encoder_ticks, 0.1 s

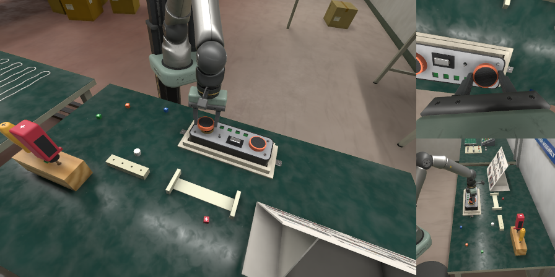R joints 5 30 -12 99 7 52 17, 546 -131 97, 0 0 -100, -61 -79 0, 57. Torso joints 440. Base. Camera 933 -393 550, -53 38 -76, 52 85 6
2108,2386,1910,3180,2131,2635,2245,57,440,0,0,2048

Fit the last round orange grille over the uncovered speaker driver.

2098,2386,1914,3200,2133,2617,2255,47,440,0,0,2048
